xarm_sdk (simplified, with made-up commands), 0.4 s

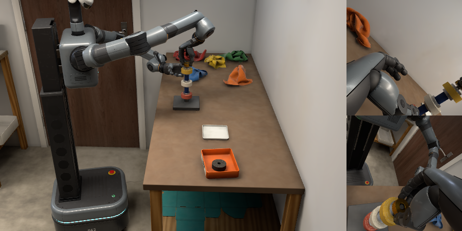R 579 -161 241, 1 1 -100, -61 79 0, 24, tips 16 21 124, 25 63 125, 6 61 125, -14 43 56. L 574 -12 126, 7 -100 0, -100 -7 0, 68, tips 16 -4 123, 27 -89 125, 6 -89 124, -13 -41 66. Camera 188 -1934 934, 16 86 -48, 98 -18 0
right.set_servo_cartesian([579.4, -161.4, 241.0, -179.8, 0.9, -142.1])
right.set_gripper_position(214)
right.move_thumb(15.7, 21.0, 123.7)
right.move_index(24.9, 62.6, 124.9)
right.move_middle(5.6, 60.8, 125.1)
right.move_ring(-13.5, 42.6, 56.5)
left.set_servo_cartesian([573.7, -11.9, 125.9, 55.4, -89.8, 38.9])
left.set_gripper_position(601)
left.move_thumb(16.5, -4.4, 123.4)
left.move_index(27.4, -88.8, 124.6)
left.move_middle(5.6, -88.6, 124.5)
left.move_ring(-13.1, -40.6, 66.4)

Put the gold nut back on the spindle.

right.set_servo_cartesian([581.9, -162.5, 239.1, -180.2, 0.6, -187.9])
right.set_gripper_position(82)
right.move_thumb(18.3, 43.9, 117.6)
right.move_index(24.0, 52.5, 121.7)
right.move_middle(5.6, 49.5, 120.2)
right.move_ring(-13.4, 42.7, 56.4)
left.set_servo_cartesian([574.0, -11.9, 125.8, 62.6, -89.8, 31.7])
left.set_gripper_position(596)
left.move_thumb(16.7, -5.0, 123.4)
left.move_index(27.7, -89.0, 124.5)
left.move_middle(5.6, -89.3, 124.4)
left.move_ring(-13.3, -40.6, 66.5)
